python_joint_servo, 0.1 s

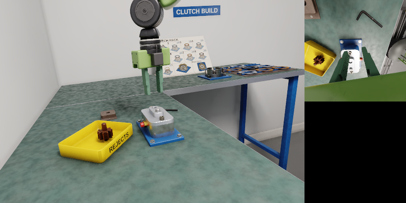R joints 4 43 86 0 51 51, 950 -61 96, 0 0 -100, -82 -58 0, 36. Torso joints 595. Base. Camera 886 571 260, 11 -95 -29, -99 -9 -8
arm.servo_j([0.068, 0.748, 1.498, -0.001, 0.894, 0.890])
arm.gripper.move(0.036)
torso.move(0.595)
base.move(0.000, 0.000, 0.000)

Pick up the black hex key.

arm.servo_j([0.114, 0.742, 1.509, 0.000, 0.889, 0.538])
